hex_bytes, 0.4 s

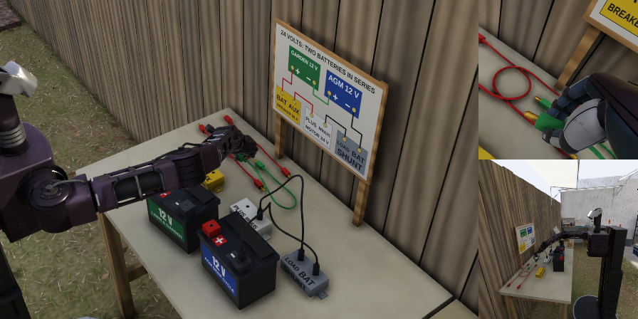R -3 1198 1415, -16 96 22, 74 -3 67, 12, tips 13 27 104, 20 51 105, 6 51 105, -8 33 51, -17 33 46. Base. Camera 2115, 0 65 76, 100 0 0

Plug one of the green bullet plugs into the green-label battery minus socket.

7FB8593236B66085A7FF08008008008008008008008008008017FF7F47FD8017EE800800800
